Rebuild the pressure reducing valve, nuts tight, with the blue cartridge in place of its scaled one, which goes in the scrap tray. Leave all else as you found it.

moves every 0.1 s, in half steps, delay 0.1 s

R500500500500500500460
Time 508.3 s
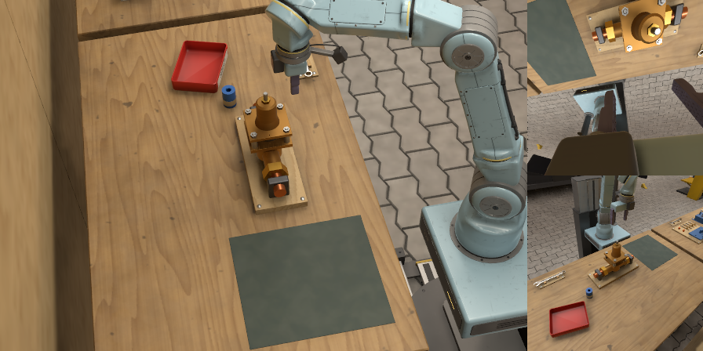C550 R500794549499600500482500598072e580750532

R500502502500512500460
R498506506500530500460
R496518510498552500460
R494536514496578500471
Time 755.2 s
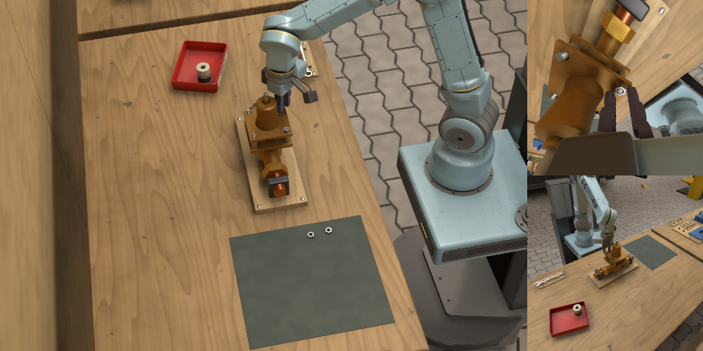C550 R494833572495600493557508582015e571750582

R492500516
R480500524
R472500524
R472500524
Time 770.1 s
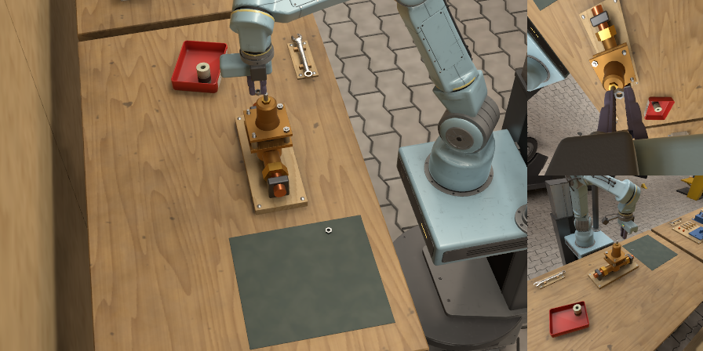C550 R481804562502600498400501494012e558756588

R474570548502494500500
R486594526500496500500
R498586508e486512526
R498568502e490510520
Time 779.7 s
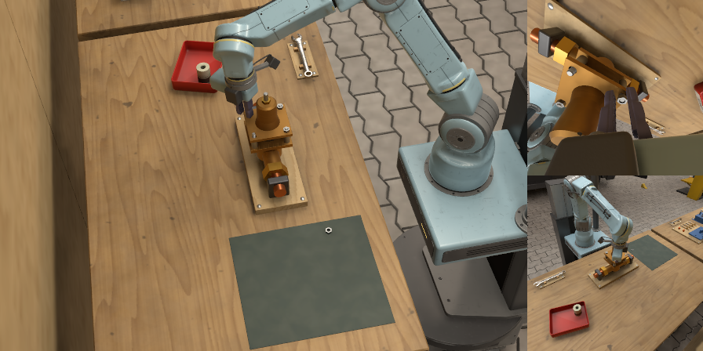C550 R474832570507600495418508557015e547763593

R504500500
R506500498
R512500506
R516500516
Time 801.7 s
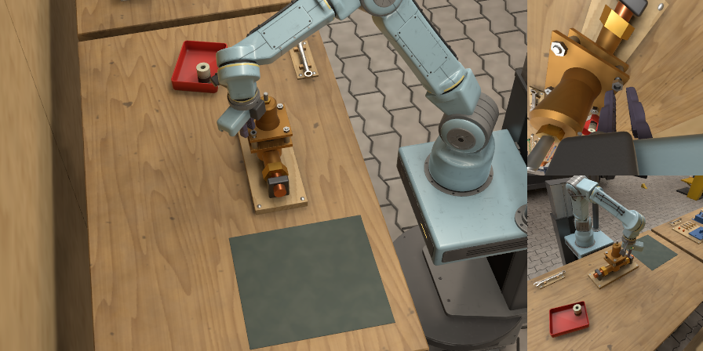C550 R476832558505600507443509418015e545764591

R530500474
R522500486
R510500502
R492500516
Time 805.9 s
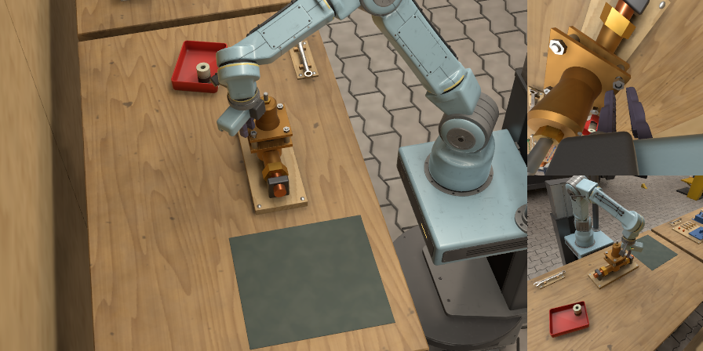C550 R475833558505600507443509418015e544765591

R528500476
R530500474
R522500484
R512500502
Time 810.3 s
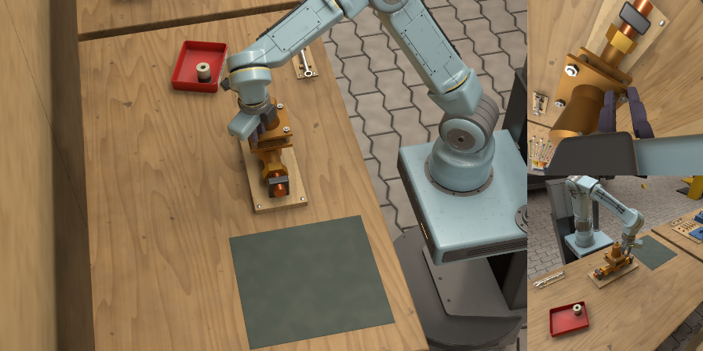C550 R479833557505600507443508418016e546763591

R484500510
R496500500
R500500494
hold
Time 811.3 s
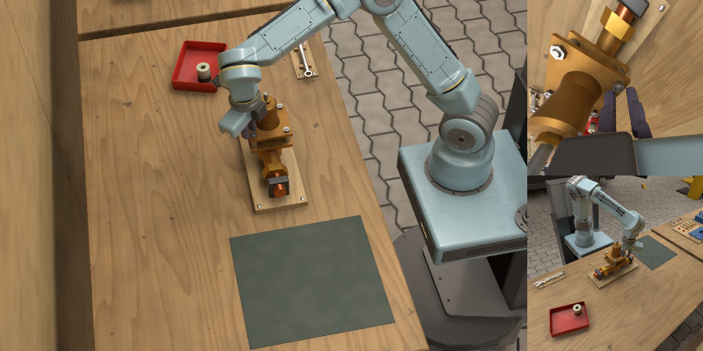C550 R476833558505600507443509418015e544764591

R524500476
R528500476
R524500484
R512500500
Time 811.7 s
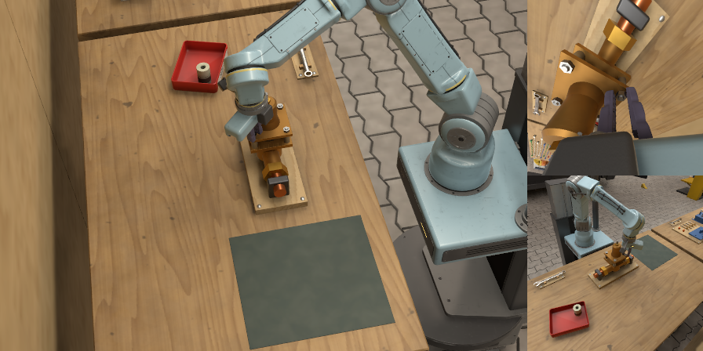C550 R481833554505600508443509418015e547762589

R494500516
R480500520
R472502524
R470502526
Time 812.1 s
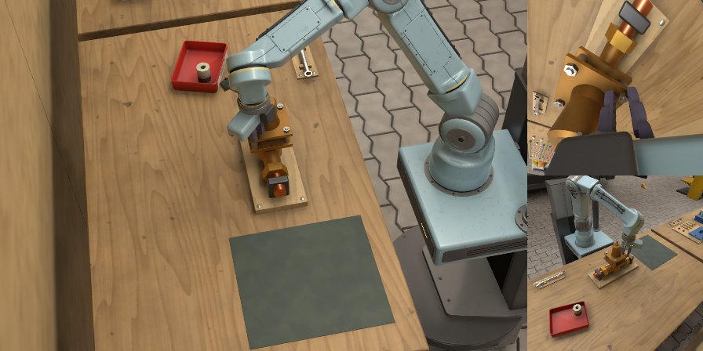C550 R479833557505600507443508418016e546763591

R478500512
R492500498e488508504
R506500484
R520500480
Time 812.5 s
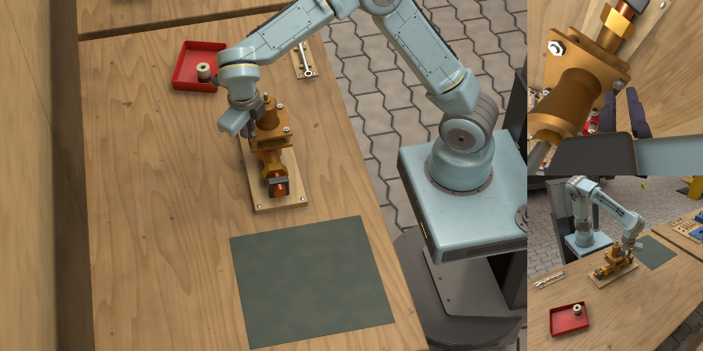C550 R475833558505600507443509418015e544765591

R528500476
R530500474
R522500486
R510498502
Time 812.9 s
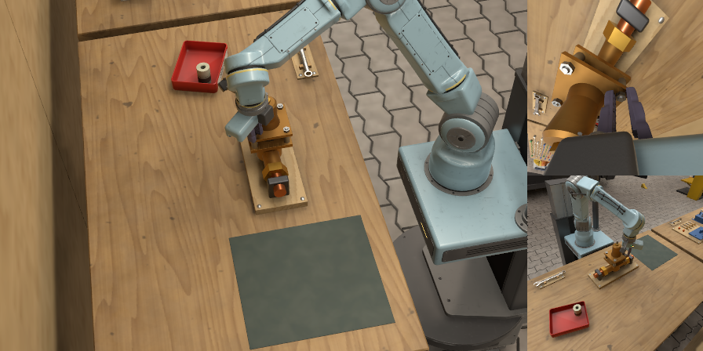C550 R481833554505600508443509418015e547762590

R494500516
R480500520
R470502524
R470502526
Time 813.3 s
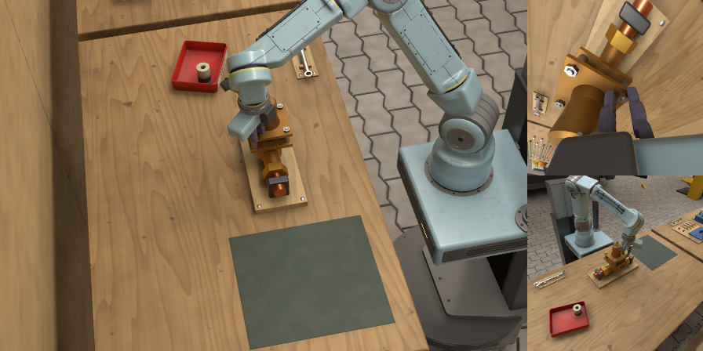C550 R480833556505600507443509418016e546763591

R484500512
R496500498
hold
R500500498
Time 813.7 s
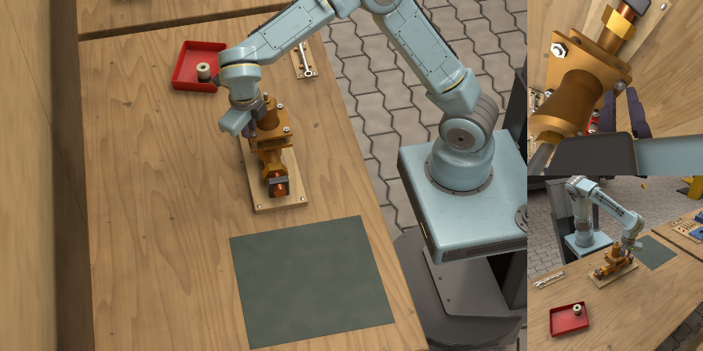C550 R476833558505600507443509418015e544764591

hold
hold
R500500502500500500503
R504500502500504502500
R512502494496522506500
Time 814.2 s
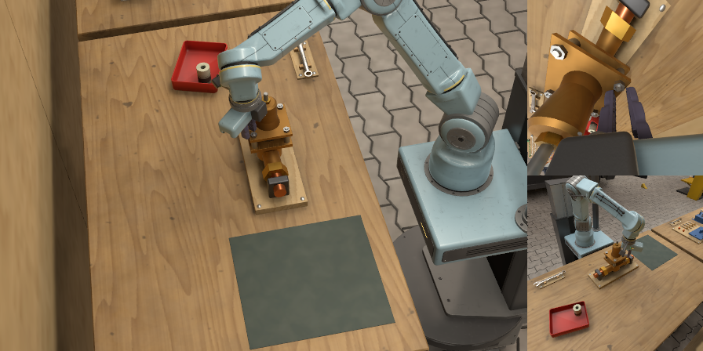C550 R476833558505600507443509418017e545764592

R518502486492542508500
R514502488494548506500
R504500494498544504490
R498500496500528502500
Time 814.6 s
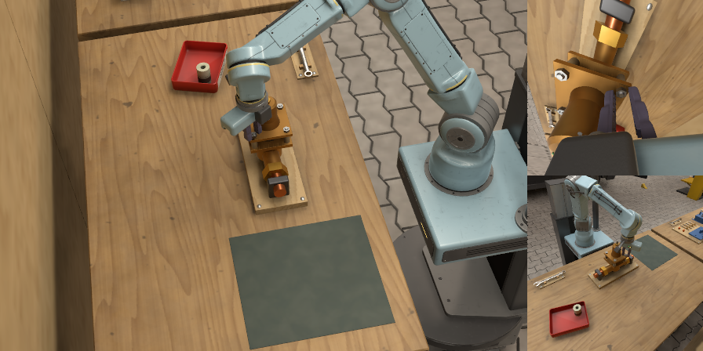C550 R479833556501600502421503438018e549761590

R498500496500516500500
R500500496502544500500
R502500496502582502500
R502500494500600504500e508492484
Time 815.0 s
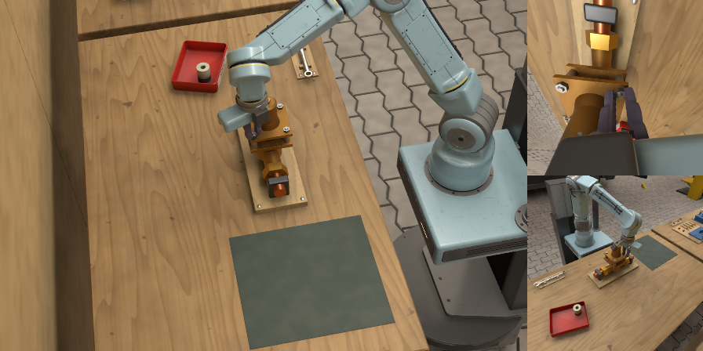C550 R479833556501600502406502465012e549760587

R500500494498604504500
R500500494498604502500
R498500494500604502500
R498500496500602502492
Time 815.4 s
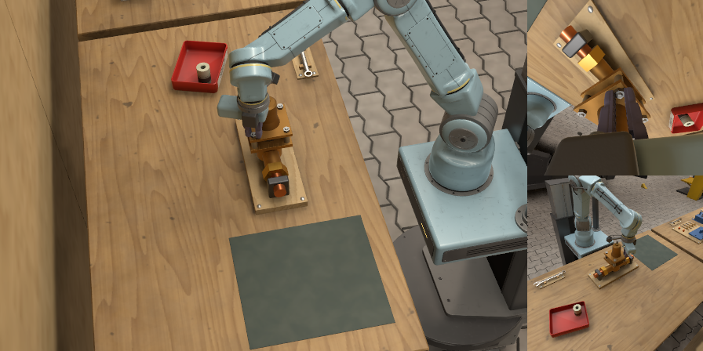C550 R479834554500600500409500542012e551759583

R496500496500602500500
R496500496502604500500
R496500498502598500500
R498500498500562500500
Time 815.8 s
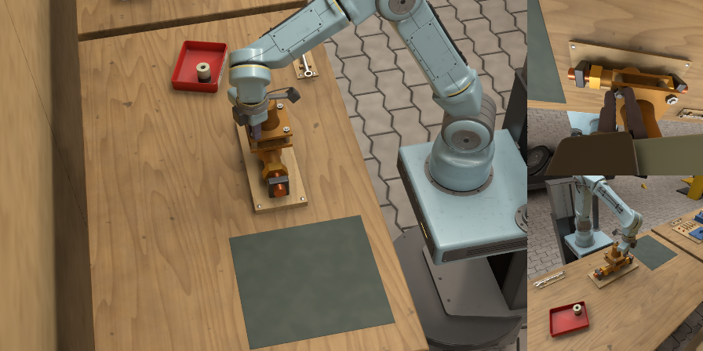C550 R478834554500600500464500593012e552758578

R498500500
R500500500500506500500
hold
hold
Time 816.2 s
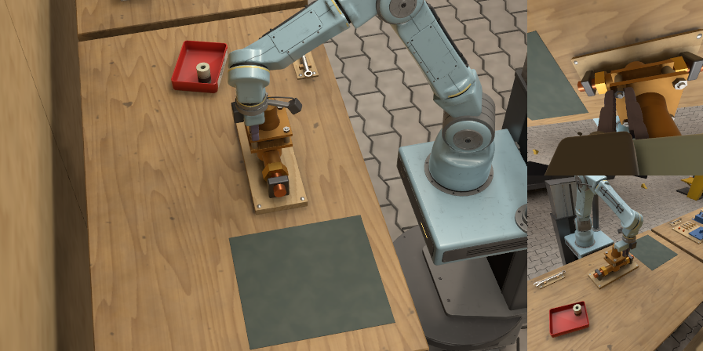C550 R478834553500600500481500598012e552758578

R500500498500502500510
R500500498500494500506
R502500498500462500500
R506500500500428500500e500504520
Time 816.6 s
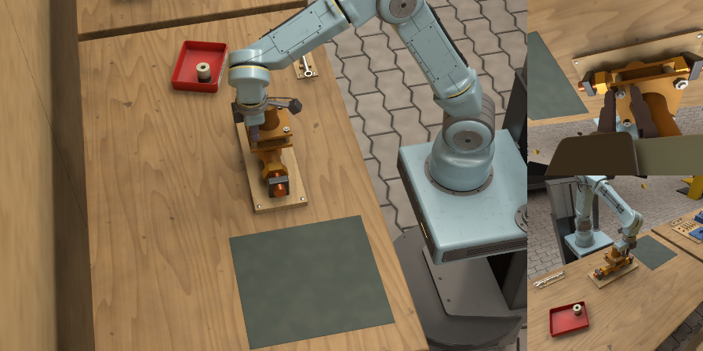C550 R478834553500600500476500597019e552758578

R506500502500412500500
R506500506500408500500
R504500506500408500500
R502500506500414498490
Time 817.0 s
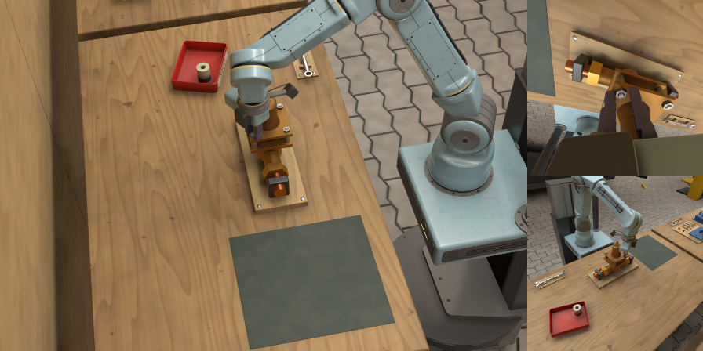C550 R479834554500600500421500562019e552758583

R498500506500448498500
R496500502500490500500
R498500498500540502500
R498500496500574502500
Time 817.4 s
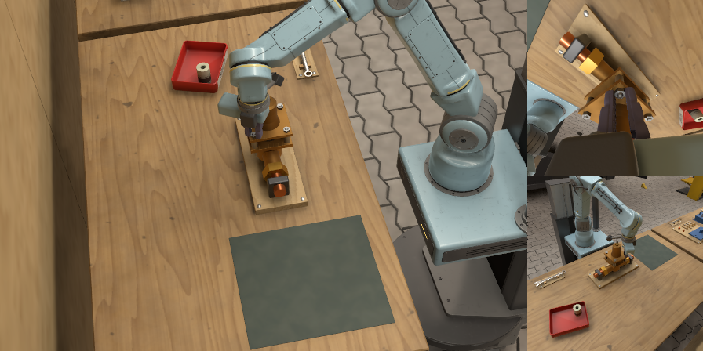C550 R479834554500600500408500539013e551759583

R498500498500558500500
R498500500500522500500
hold
hold
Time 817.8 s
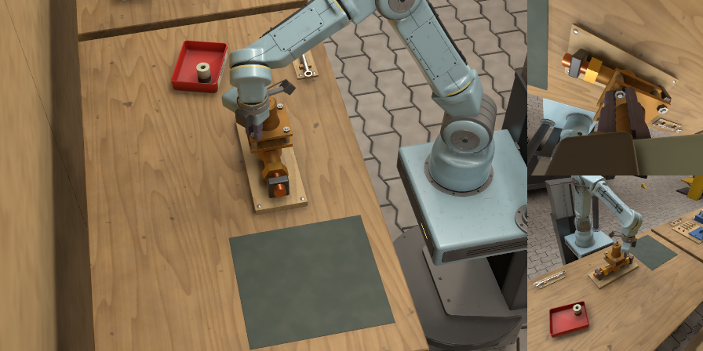C550 R479834554500600500425500566014e551758582

R498500502500502500510
R498500502500500500506
hold
hold
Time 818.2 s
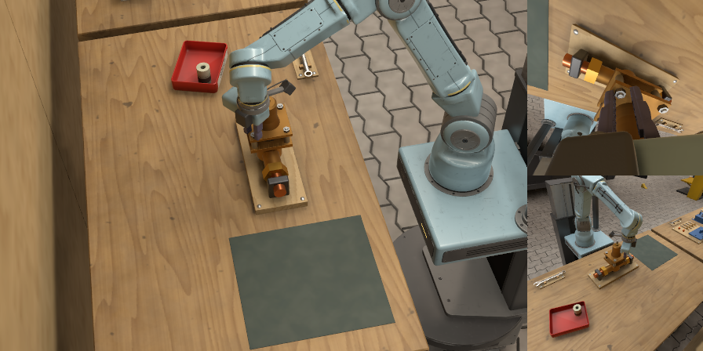C550 R479834554500600500425500566020e551758582

R498500502
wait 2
R500498500
R502494498
R502474498
R500448500
R500416504500504500500
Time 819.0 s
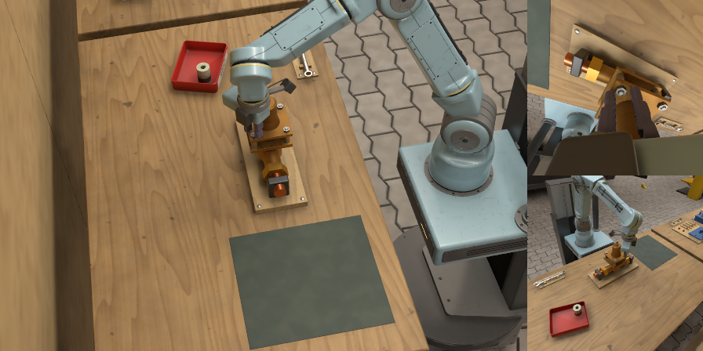C550 R479830554500600500425500566020e553757581

R504394512500510500504
R512394536500524500500
R518412564500542500500
R526450594500562500500
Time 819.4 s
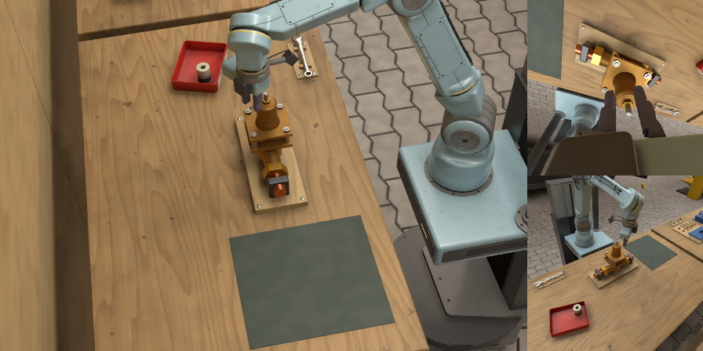C550 R480810557500600500432500573024e559755580

R531488612500576500500
R533516618500580498500e538488522
R533528618500580498500e532490524
R533532618500580500500
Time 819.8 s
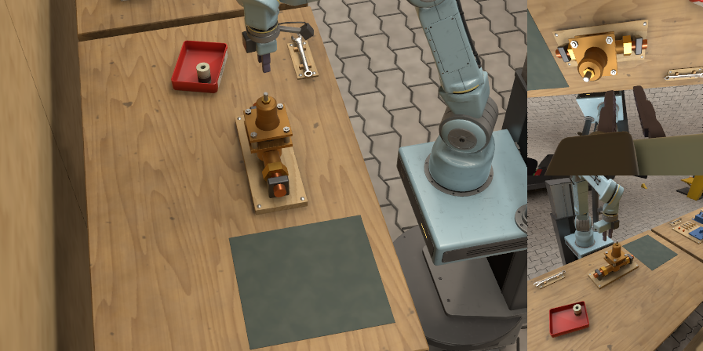C550 R486805580500600500478500598024e568751583

R533532616502578500500
R531534616502578500500
R531534618500580500500
R533532618500580500500
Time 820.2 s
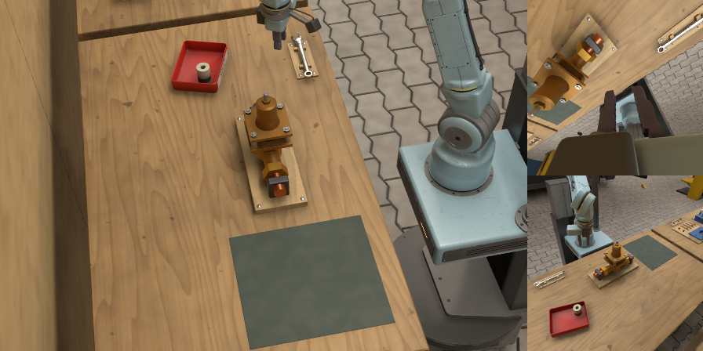C550 R494814610499600500545500589024e572751589

R533534616502578498500
R531544610500574498500
R527558604500570500500
R526578590502562500500
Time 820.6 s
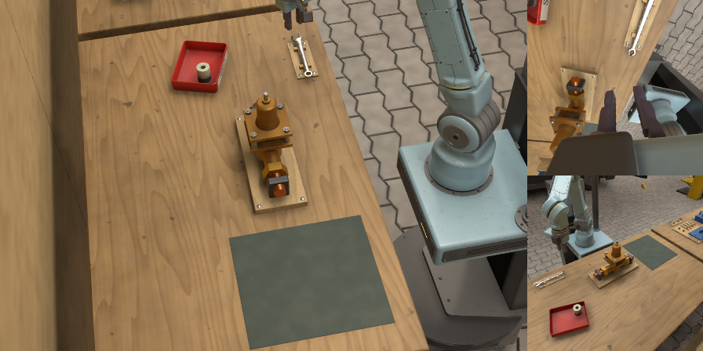C550 R501822635500600499587500549024e569753597

R520596570502548500500
R514610546500532500500e472526546
R508614526500516500500
R504602510500506500500
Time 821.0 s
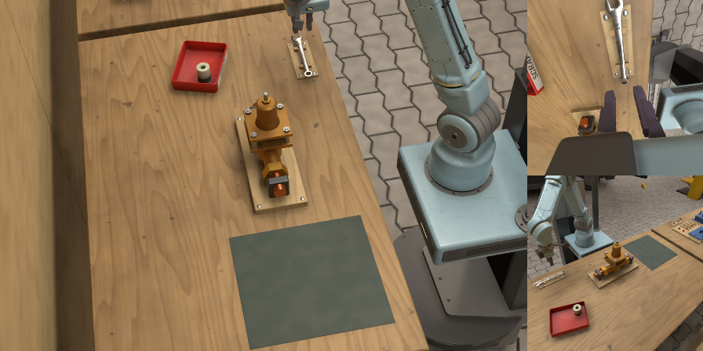C550 R505844648500600500598500519024e563759606

R500576500
R500546498
R500522498
R500508500
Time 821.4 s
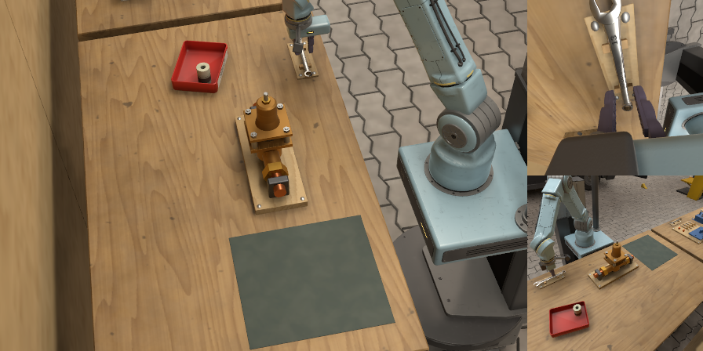C550 R505859649500600500598500517024e559762609

R500506500
hold
hold
hold
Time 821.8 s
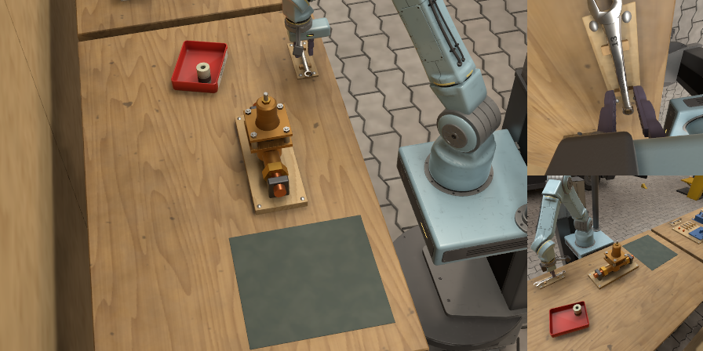C550 R505860649500600500598500518024e558762609

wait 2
R502510502500502500500
R506520502500504500500
R506524502
R502518500
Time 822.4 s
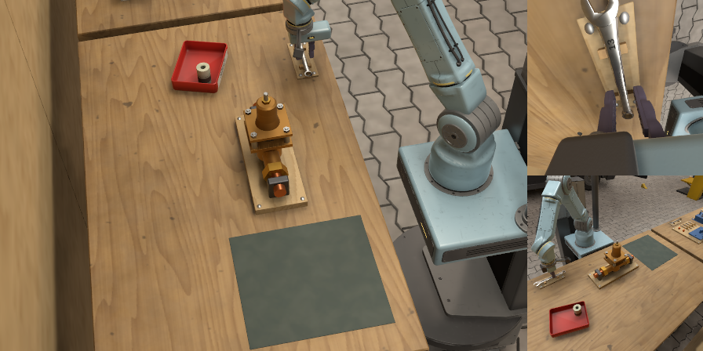C550 R506864649500600500599500516024e557763610

R502512500
R506508500
hold
hold
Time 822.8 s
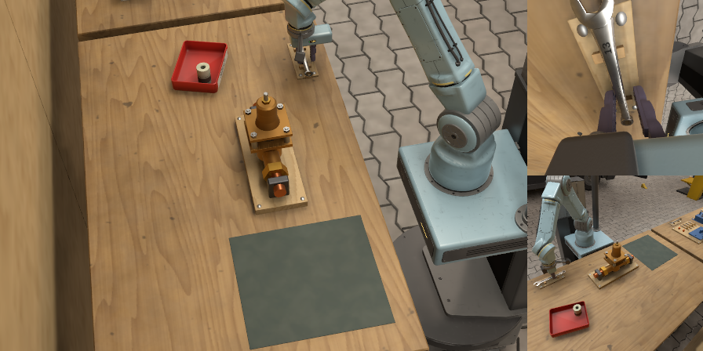C550 R507866649500600500599500516024e557763611

R500500500500500500476
hold
hold
hold
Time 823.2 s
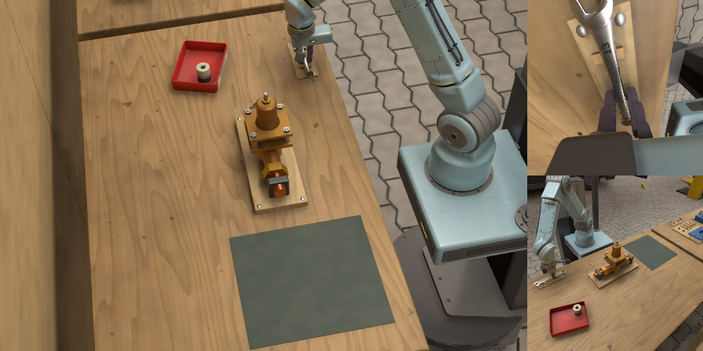C550 R507866649500600500599500516013e557763611

hold
hold
hold
hold
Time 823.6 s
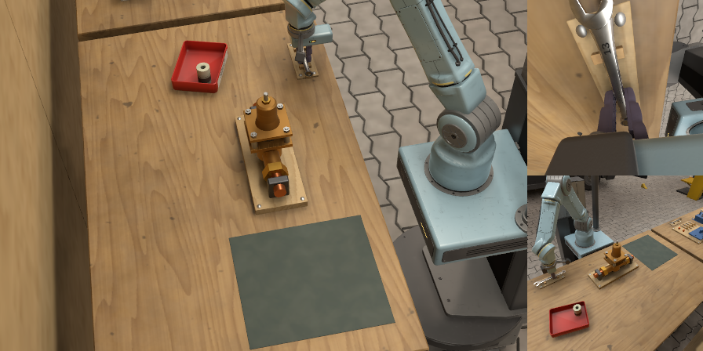C550 R507866649500600500599500516012e557763611

R488490490500480500500
R476478476500454500500
R462466462500426500500
R452460452500406500500
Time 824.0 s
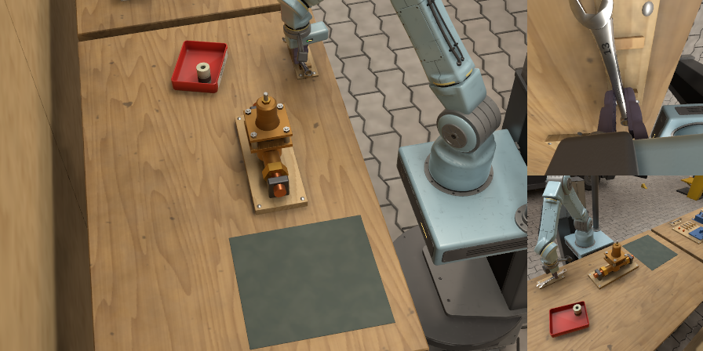C550 R502861645500600500588500547012e558762610

R446460446500396500500
R444460444500392502500e500500500
R444462446500390502500e498504504
R446464446500392500500e492506502
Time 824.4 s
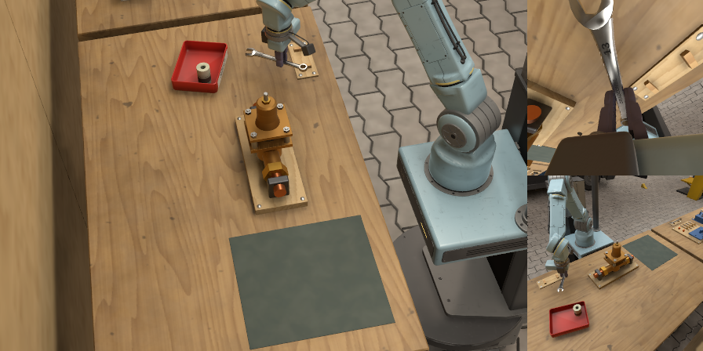C550 R491854634500600500536500593012e558762609

R446464446500392500500
R446462446498392500500
R446464446498392500500
R444464446498392500500
